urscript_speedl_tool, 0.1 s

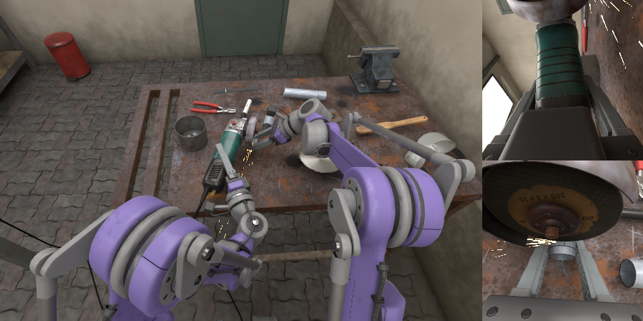R 39 650 553, -68 71 18, 28 2 96, 36. L -62 583 452, -37 -4 93, -5 100 2, 60. Camera 665, 0 80 60, 100 0 0

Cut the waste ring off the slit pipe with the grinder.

speedl(in_tool([0.000, 0.000, 0.000, 0.00, 0.00, 0.00]), a=5) # right
rq_move(174) # right
speedl(in_tool([0.000, 0.000, 0.000, 0.00, 0.00, 0.00]), a=5) # left
rq_move(95) # left
